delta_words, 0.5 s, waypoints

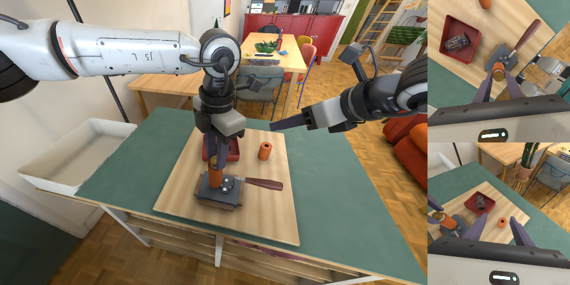R 203 265 358, -30 71 63, 90 0 44, 66. L 6 327 276, 0 100 0, 55 0 -83, 38. Base. Camera 505, 0 69 72, 100 0 0

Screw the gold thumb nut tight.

R right 0 L right 0 ccw 64 close 21 B500500500
